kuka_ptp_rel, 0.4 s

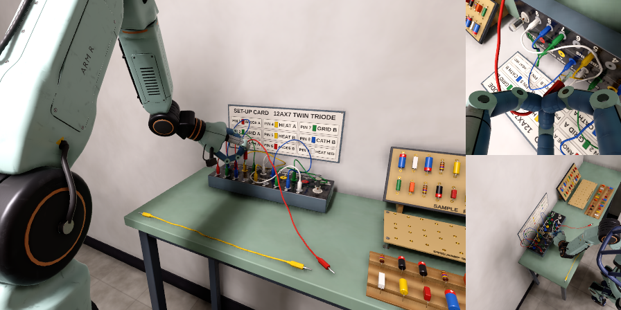R joints -31 21 121 -104 55 35, 520 108 177, 77 -42 -47, 29 90 -33, 0, tips 0 -8 132, 7 2 129, -5 6 134. Torso joints 231. Base. Camera -65 -344 428, 71 61 -34, 64 -76 -3

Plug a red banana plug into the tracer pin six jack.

PTP_REL {A1 5.51, A2 5.60, A3 -4.85, A4 -5.90, A5 -2.24, A6 1.75}
